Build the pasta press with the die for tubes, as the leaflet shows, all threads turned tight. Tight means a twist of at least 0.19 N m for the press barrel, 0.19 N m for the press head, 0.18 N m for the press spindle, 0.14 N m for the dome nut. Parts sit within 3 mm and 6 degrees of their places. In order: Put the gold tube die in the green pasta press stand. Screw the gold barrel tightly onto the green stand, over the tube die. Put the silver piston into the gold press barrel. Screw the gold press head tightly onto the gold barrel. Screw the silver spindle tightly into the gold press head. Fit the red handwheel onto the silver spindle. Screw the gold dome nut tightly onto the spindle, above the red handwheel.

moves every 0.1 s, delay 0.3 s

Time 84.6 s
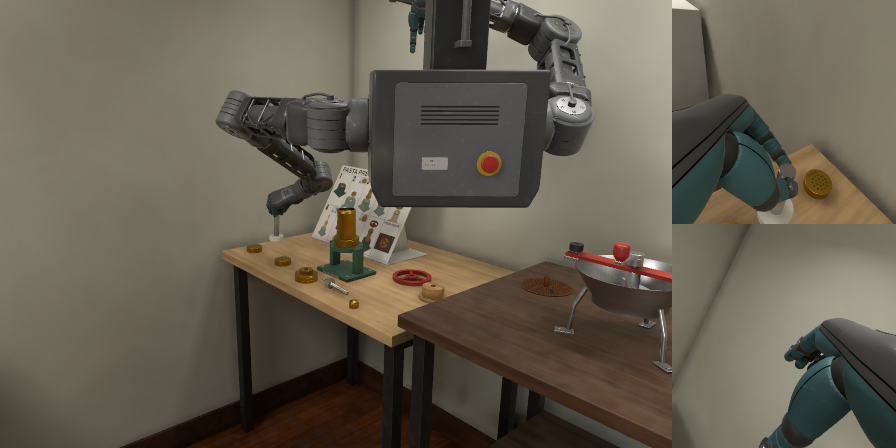C514 R557466662501585553520448583096t515488623i521606624m504606625r487607622e636472606 L453599679479575563595500531003t514465624i516439625m506455563r490458556e438518600

L536467478500503500500
L537467478500503500500
L537467478500503500500
L536466479500503500500
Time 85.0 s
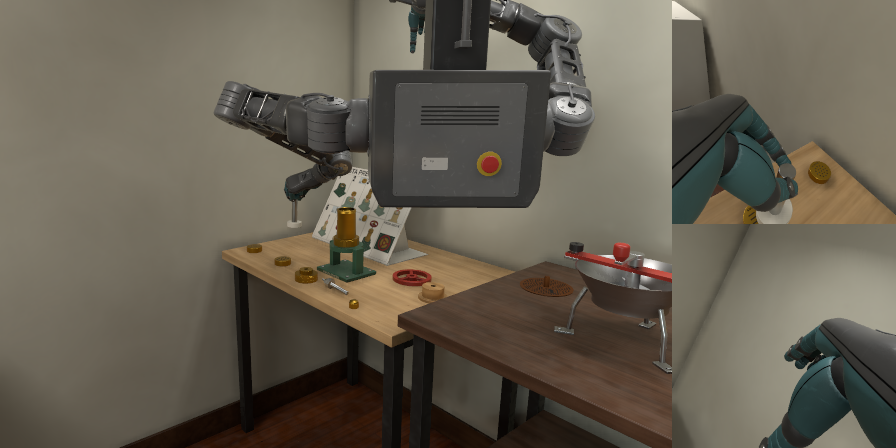C514 R557466662501585553520448583096t515488623i521606624m504606625r487607622e636473606 L469584669482574564596500527003t514465624i516439625m506455563r490457556e437512599

L536467478500504500500t509461479e514483508
L537467478500504500500e520470509
L538469478500503500500e528460510
L538477477499503500500e536457510
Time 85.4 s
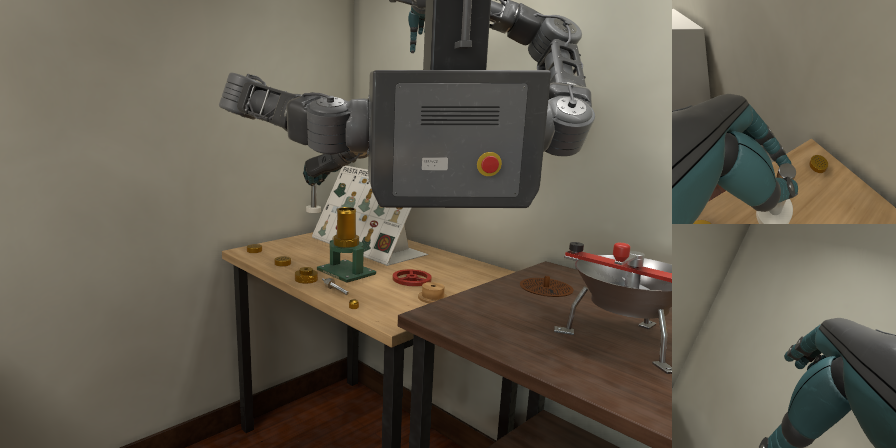C514 R557466662501585553520448583096t515488623i521606624m504606625r487607622e636473606 L485570660485574565598500522003t514465624i516439625m506455563r490457556e440506600

L537489478499503500500e540459509
L528503483e536472509
L516513490e527486508
L506514496e515496506
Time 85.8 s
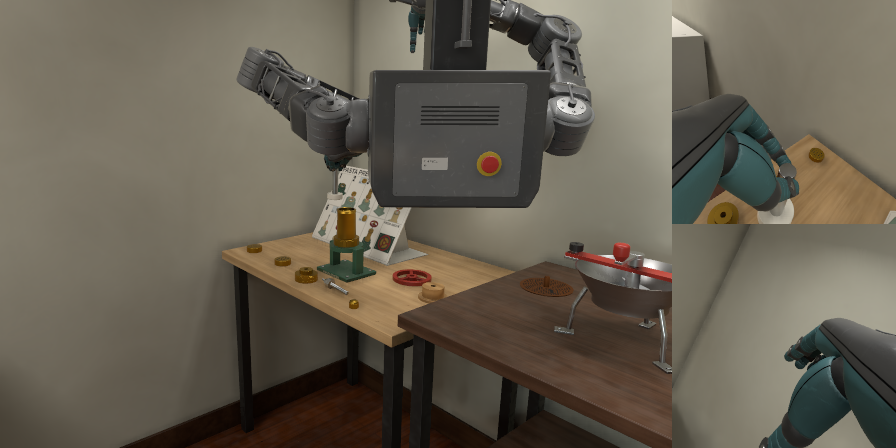C514 R557466662501585553520448583096t515488623i521606624m504606625r487607622e636473606 L501559650489574566599500516003t515465624i516439625m506455563r490457556e451491604

L502510500
L500505500
L500501500500501500500
hold
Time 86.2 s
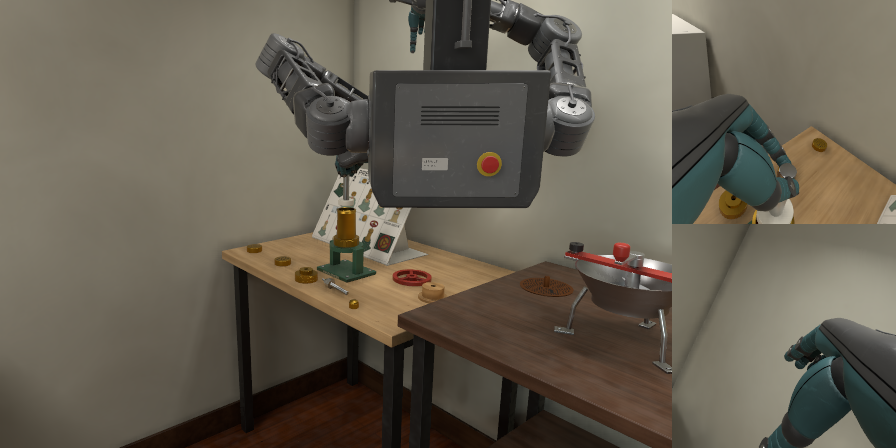C514 R557466662501585553520448583096t515488623i521606624m504606625r487607622e636473606 L507563646489574566599500516003t515465624i516439625m506455563r490457556e464483608

hold
L500502500500500499500
L500504501500500498500
L500504500
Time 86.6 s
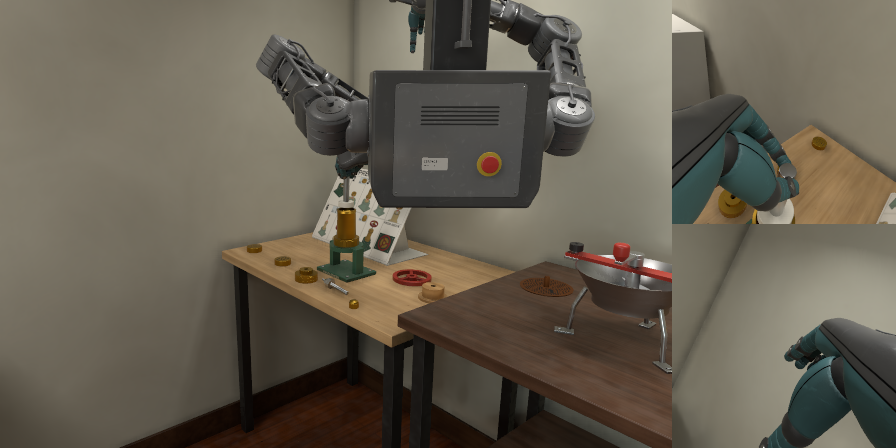C514 R557466662501585553520448583096t515488623i521606624m504606625r487607622e636473606 L508564646490574566599500515003t515465624i516439625m506455563r490457556e464484608

L500503500
L500503500
L500503500
L500503500
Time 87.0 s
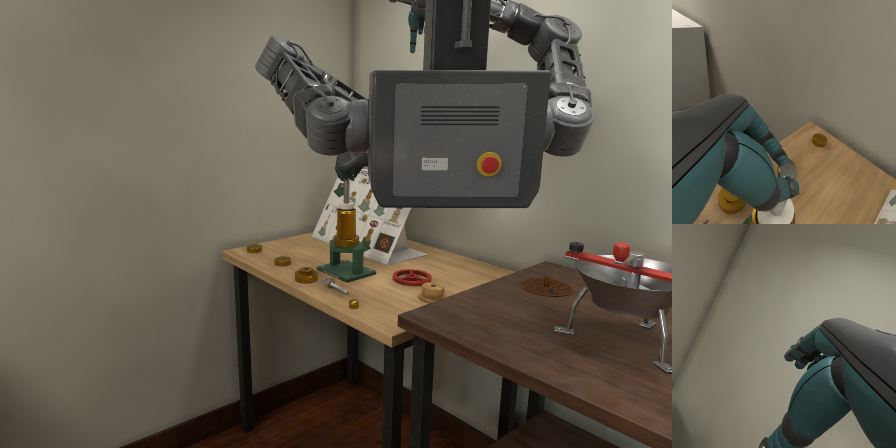C514 R557466662501585553520448583096t515488623i521606624m504606625r487607622e636473606 L508566646491575566599498515003t515465624i516439625m506455563r490457556e463485609

L500503500
hold
hold
hold
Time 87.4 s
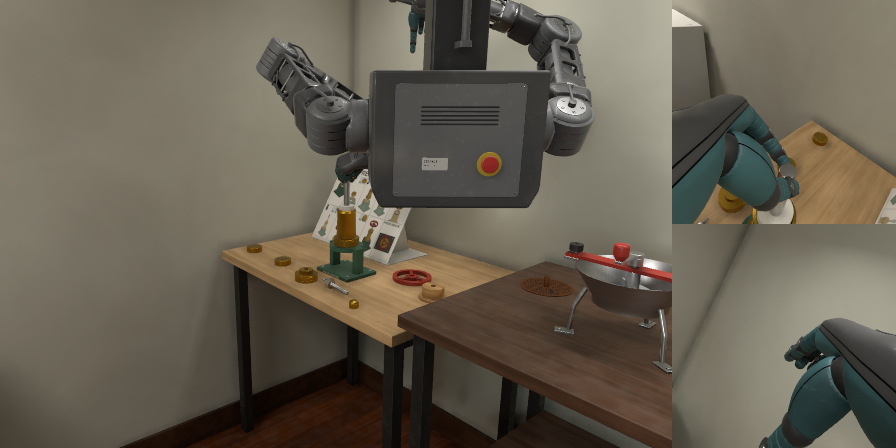C514 R557466662501585553520448583096t515488623i521606624m504606625r487607622e636473606 L508567646491575566599498515003t515465624i516439625m506455563r490457556e464486609

L500510500
L500520500
L500525500
L500525500
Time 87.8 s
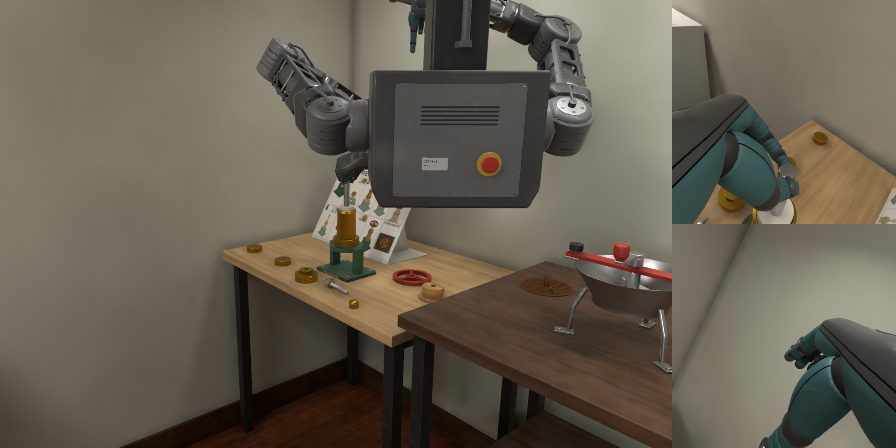C514 R557466662501585553520448583096t515488623i521606624m504606625r487607622e636473606 L508568646491574566599498515003t515465624i516439625m506455563r490457556e464486610

L500526500
L500525500
L500521500
L500516499
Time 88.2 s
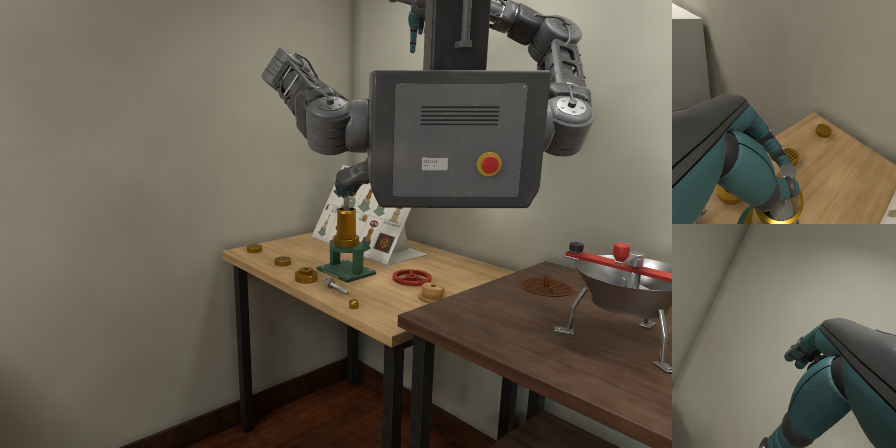C514 R557466662501585553520448583096t515488623i521606624m504606625r487607622e636473606 L508579646491575566599499515003t515465624i516439625m506455563r490457556e467491613

L500512500
L499508500499500500500
L500504500t509461478
hold
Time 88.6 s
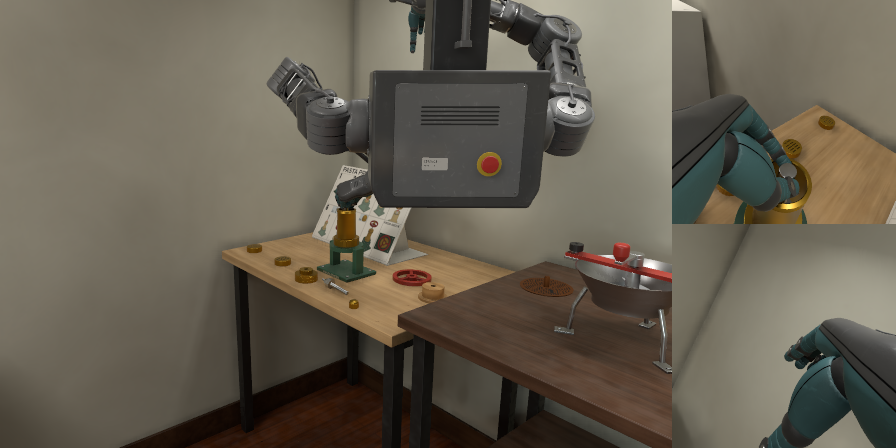C514 R557466662501585553520448583096t515488623i521606624m504606625r487607622e636473606 L508588646491575566599498515003t515465624i516439625m506455563r490457556e469497617

hold
hold
Lt503479492i503521492
Lt499500500i500501500
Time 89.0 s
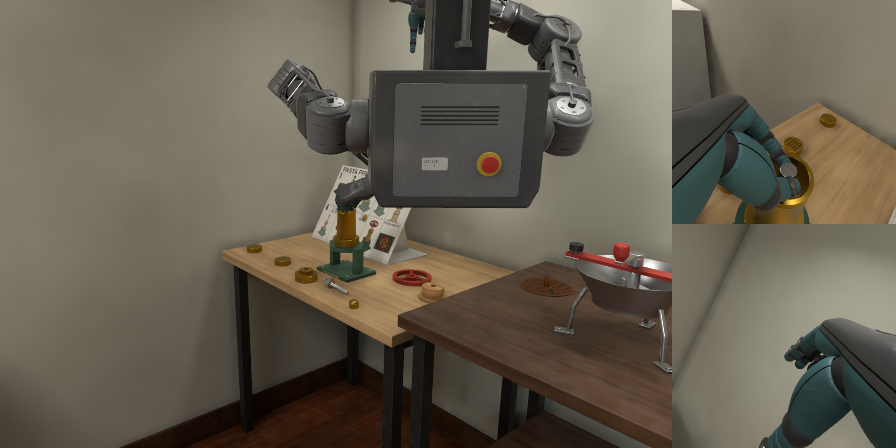C514 R557466662501585553520448583096t515488623i521606624m504606625r487607622e636473606 L508589646491575566599499515003t516465624i516439625m506455563r490457556e470499617

Lt500502500i500498500
Lt500503500i500496500
Lt500506500i500495500m500500502r500501502
Lt500507500i500494500m500499504r500501505
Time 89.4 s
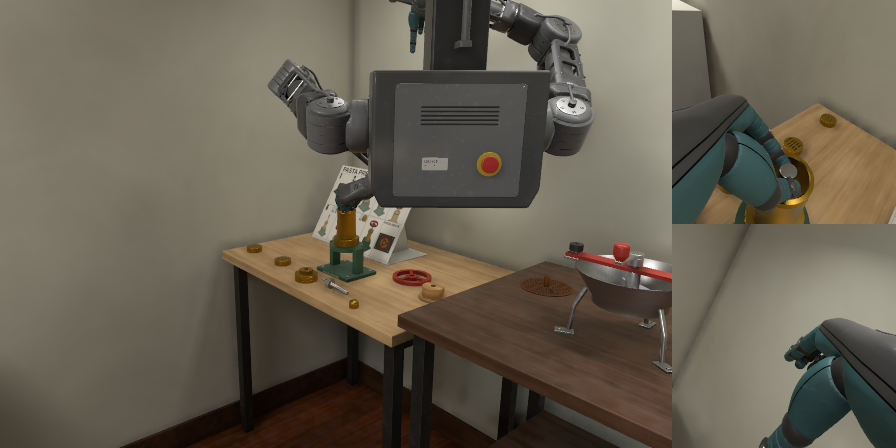C514 R557466662501585553520448583096t515488623i521606624m504606625r487607622e636473606 L508589646491575566599499515005t515467624i515439625m507455563r490457556e470499617

Lt499509500i499492500m500500505r500503507
Lt499509501i499491501m500501508r500502506
L500497500t498510502i498490501r500501505
L500491499t499508502i499492501m500501506
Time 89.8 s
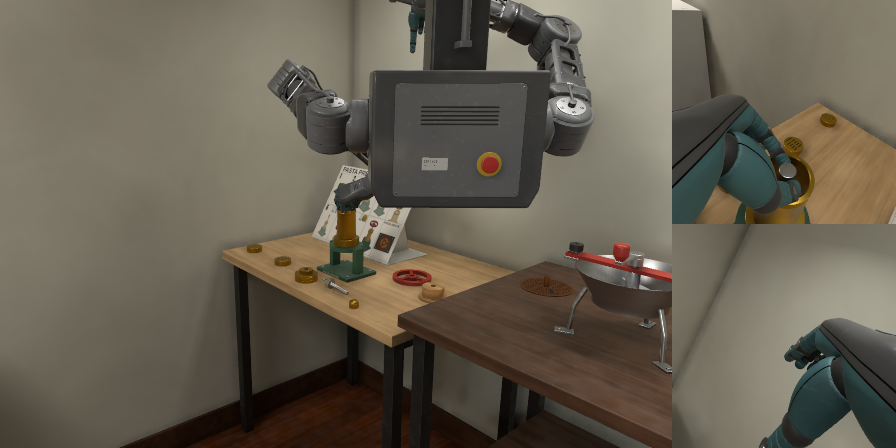C514 R557466662501585553520448583096t515488623i521606624m504606625r487607622e636473606 L508589646491575565599499515007t516467623i516437624m507455565r490458559e470499617

L500485497t499496499i500504499m500501502r500499501
L501481495t501484496i502516496m500500498r500499498
L501485496t503471490i504528490m500500497r500500497e499487495
L501493498t500506502i499496502m500500501r500500501e501493498
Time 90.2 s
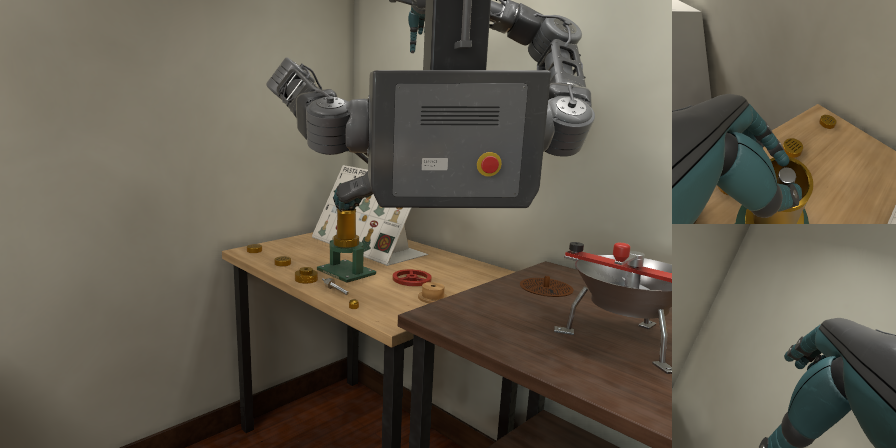C514 R557466662501585553520448583096t515488623i521606624m504606625r487607622e636473606 L508587645491575565599499515015t515473624i515431625m507456573r490460565e469498617

hold
L500500500r500500503
hold
Lt500503500i500496500m499500501
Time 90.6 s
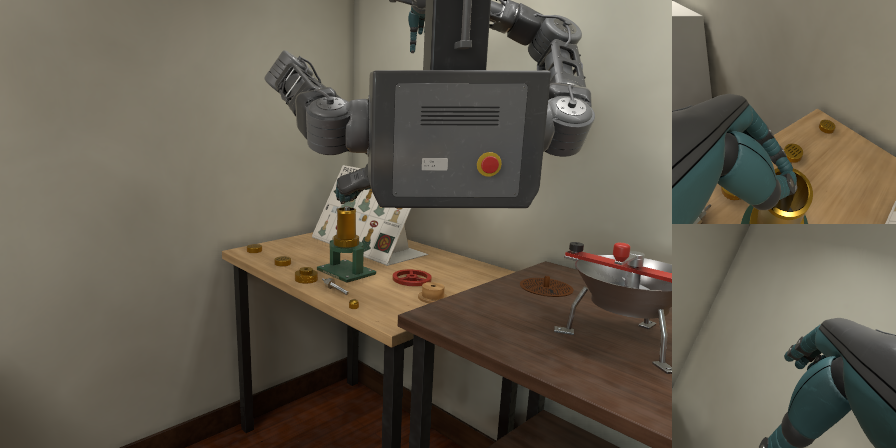C514 R557466662501585553520448583096t515488623i521606624m504606625r487607622e636473606 L508582644491575565599499515000t516461622i516443623m507457572r490460564e469493615

Lt499510502i500487502m499499512
Lt499524502i502475502m498488533
Lt500533500i505468500m498459548
Lt501531497i505473497m499446539
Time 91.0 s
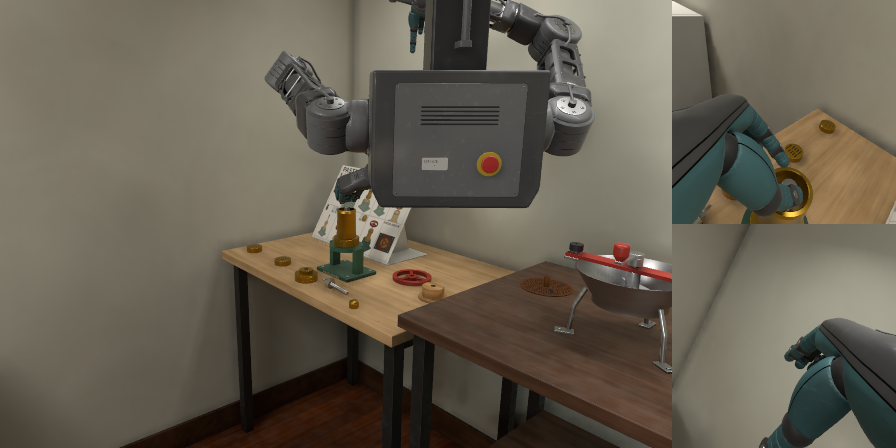C514 R557466662501585553520448583096t515488623i521606624m504606625r487607622e636473606 L508582644491575565599499515013t515473624i515433625m506457574r490460566e468493615

Li507484497m502451519
Lm502471502
Lm502487499
hold
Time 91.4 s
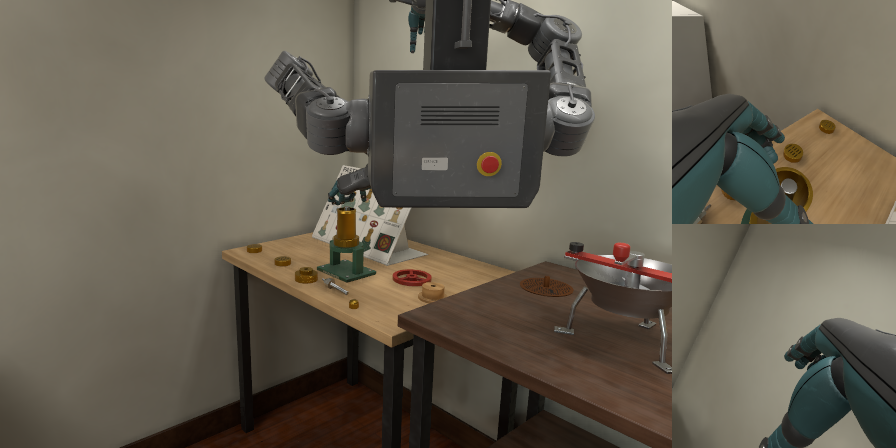C514 R557466662501585553520448583096t515488623i521606624m504606625r487607622e636473606 L508582644491575565599499515086t515507625i520398625m504414626r490460566e468493615

hold
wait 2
L490499496497494496500t500495502i500503501m500505500
L480499492494488492500
L475499490493486490500
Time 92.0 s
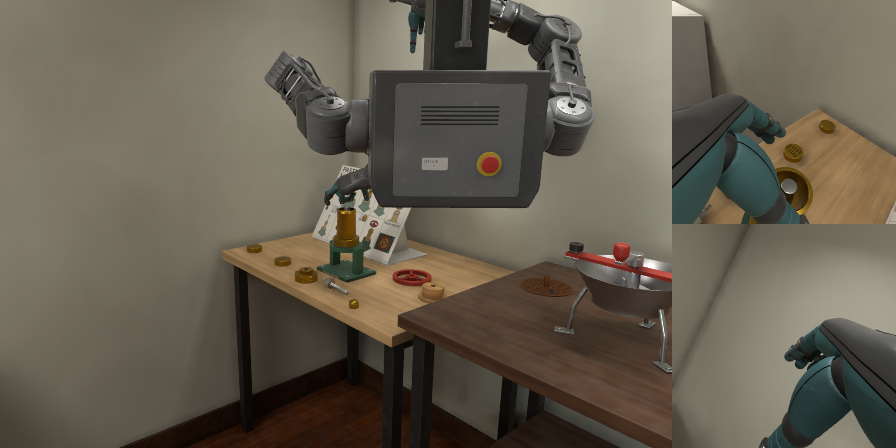C514 R557466662501585553520448583096t515488623i521606624m504606625r487607622e636473606 L508582644491575565599499515096t515512623i524396625m507394625r490460566e468493615

L477499490493486490500t500488503i500503501m500503501r500500499
L477499490493486490500t499500500i500501500m500501500r500501500
L476499490493486490500t500492501i500502500m500505500r500500499
L476500491493486490500t500484502i500506502m500509500r500500497
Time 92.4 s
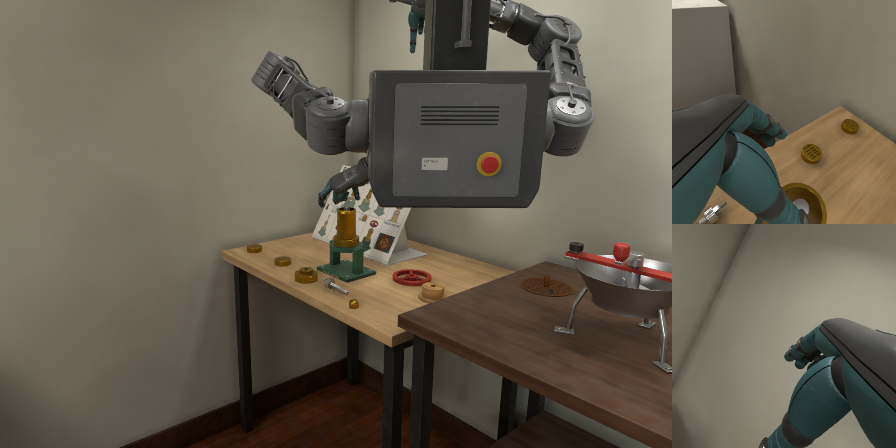C514 R557466662501585553520448583096t515488623i521606624m504606625r487607622e636473606 L501582641490580559595491529094t516508624i524399626m507398625r490460566e458494610

L477501491492485490500t500474502i499508502m500513500
L480504492492485491500t500509498i500495498m500496500r500500501
L482508493493485492500
L485512495493485493500t500521497
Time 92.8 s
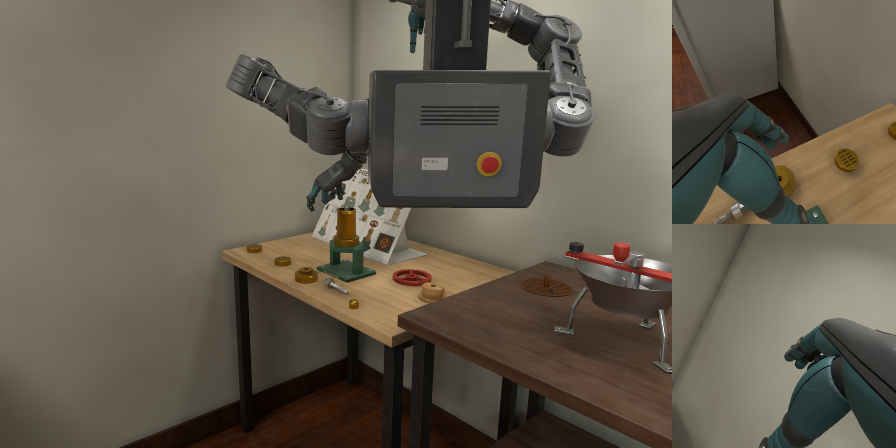C514 R557466662501585553520448583096t515488623i521606624m504606625r487607622e636473606 L491582636491587548585481550079t515498626i523405627m506404626r490460565e444496600

L488515496492484493500e493507494
L492519497492484494500e496512499
L494522499492484495500i500499500e496521502
L495524499492483496500e498521504
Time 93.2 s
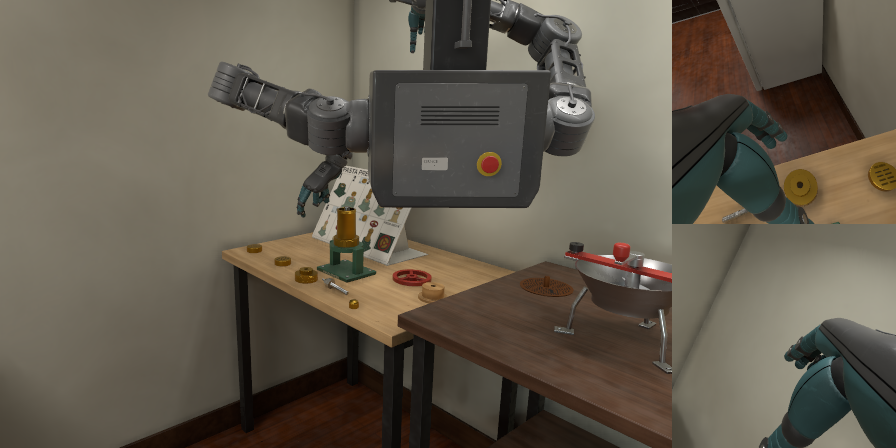C514 R557466662501585553520448583096t515488623i521606624m504606625r487607622e636473606 L483585633493593536568478570089t515505625i523401626m507401626r490460566e435501593

L496525500492483496500
L497525500493484495500
L497525500493484495500
L496525499492484496500
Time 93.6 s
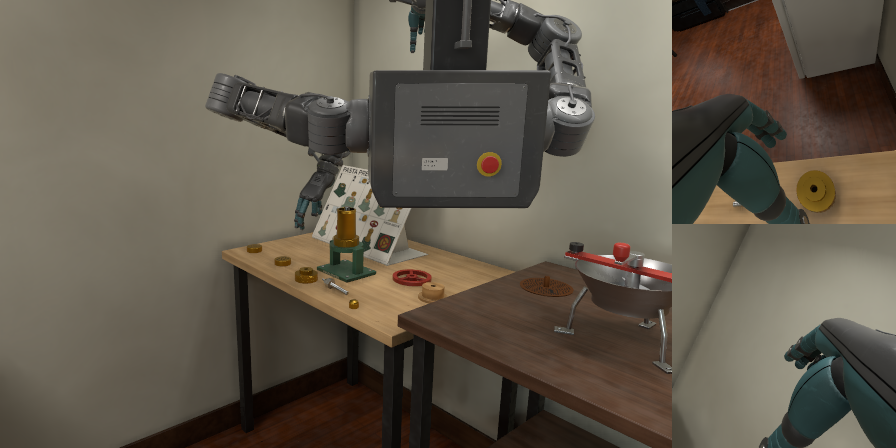C514 R557466662501585553520448583096t515488623i521606624m504606625r487607622e636473606 L480594631493597522547483587093t515507625i523399625m507400626r490460566e434508593

L496526500492484496500
L496527500493484496500e499522501
L496528499493485496500
L497527499496491497500
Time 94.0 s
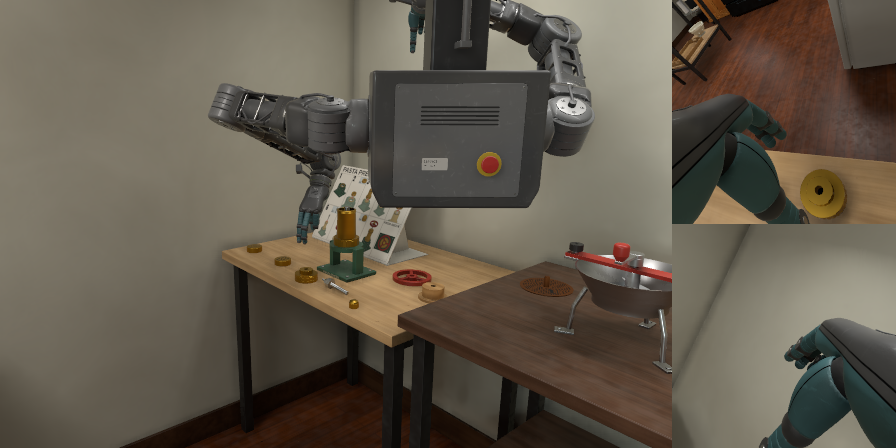C514 R557466662501585553520448583096t515488623i521606624m504606625r487607622e636473606 L479605631496599509523492597093t515507625i523399625m507400626r490460566e434514596

L499523500499497499500
L500513500
hold
L500500500
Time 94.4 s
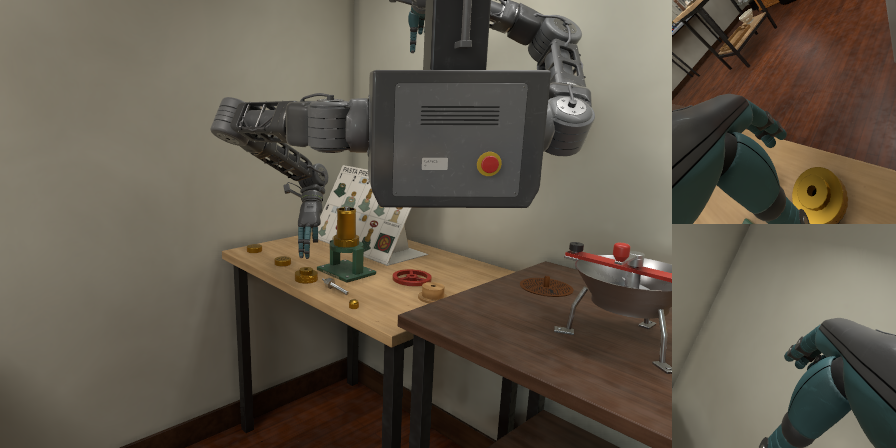C514 R557466662501585553520448583096t515488623i521606624m504606625r487607622e636473606 L477617630500600499502501600093t515507625i523399625m507400626r490460566e435523597

L500500500
L500502500t500496500i500505500m500504500
L500513500
L500523499
L501526499t500491501i500504501m500505500r500500499
